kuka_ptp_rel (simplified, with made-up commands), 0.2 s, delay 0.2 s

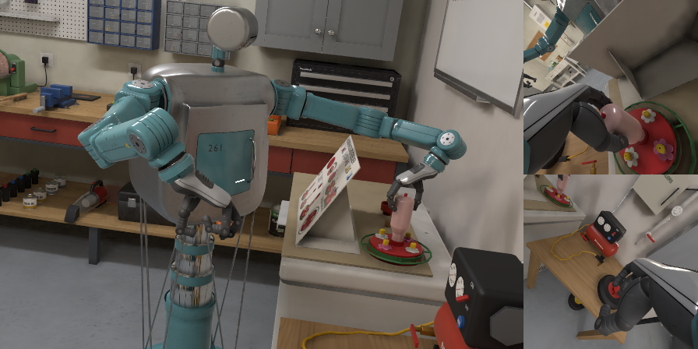R joints 82 43 -44 51 87 -87 -50, 602 -379 260, 0 0 -100, 61 79 0, 26, tips 16 18 107, 16 75 108, 6 44 74. L joints 80 51 -70 52 111 -106 -110, 479 399 162, -1 1 -100, 43 90 1, 52, tips 15 -12 124, 24 -80 125, 6 -80 126. Torso joints 355. Base. Camera 1360 -918 682, -72 62 -29, 62 77 10

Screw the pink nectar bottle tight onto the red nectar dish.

R: PTP_REL {A1 0.00, A2 0.02, A3 0.00, A4 0.07, A5 0.00, A6 -0.01, A7 0.05}
R: GRIP(25.8)
L: PTP_REL {A1 -3.66, A2 9.56, A3 -0.11, A4 14.10, A5 0.40, A6 18.07, A7 22.34}
L: GRIP(64.6)
L: SET_thumb({thumb_x -1.2, thumb_y 0.7, thumb_z 0.1})
